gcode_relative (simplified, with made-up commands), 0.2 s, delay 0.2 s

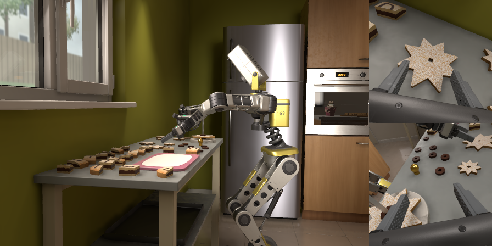R 450 -255 924, -7 90 -42, 100 8 0, 78. L 605 69 866, 84 -1 -54, -1 -100 0, 73. Base. Camera 609 2106 1072, -6 -100 -5, -100 6 1

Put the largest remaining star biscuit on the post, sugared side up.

T2 G91 G1 X1.2 Y-0.5 Z-7.4 A0.0 B0.2 C0.0 S66.5
